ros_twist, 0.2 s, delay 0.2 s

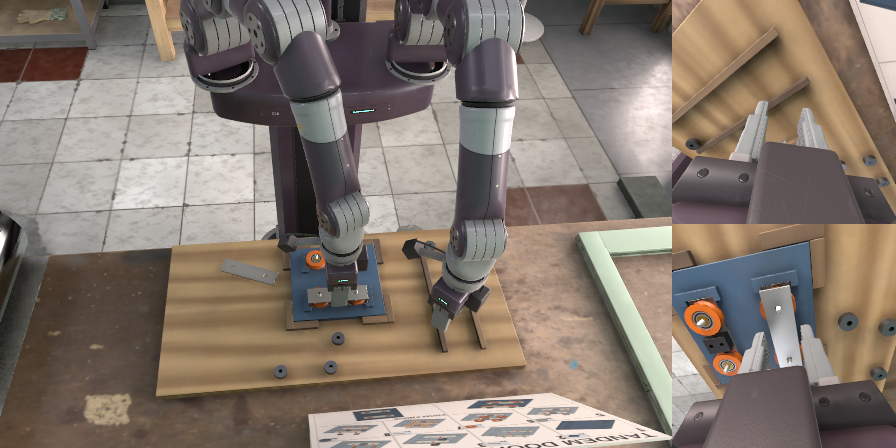R 439 0 63, -1 0 -100, 100 0 -1, 38. L 517 181 86, 0 0 -100, 69 -72 0, 36. Base. Camera 938 -75 899, -61 8 -79, 10 100 3

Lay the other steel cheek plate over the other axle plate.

right_twist: {linear: {x: -0.088, y: -0.189, z: 0.024}, angular: {x: 0.00, y: -0.01, z: -0.43}}
right_gripper: {position: 0.044}
left_twist: {linear: {x: 0.000, y: 0.000, z: 0.000}, angular: {x: 0.00, y: 0.00, z: 0.00}}
left_gripper: {position: 0.036}
cmd_vel: {linear: {x: 0.000, y: 0.000}, angular: {z: 0.00}}
